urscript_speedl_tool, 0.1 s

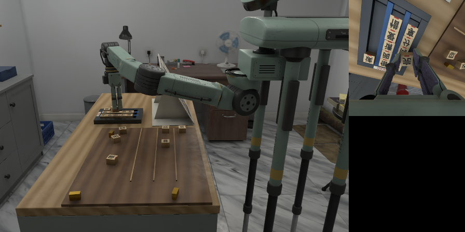R -268 421 1280, 5 100 -8, 42 -9 -90, 29. Base. Camera 508, 0 35 94, 100 0 0

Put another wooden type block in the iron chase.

speedl(in_tool([0.004, -0.181, -0.017, -0.11, -0.07, 0.76]), a=5)
rq_move(210)
set_base([0.000, 0.000, 0.00])
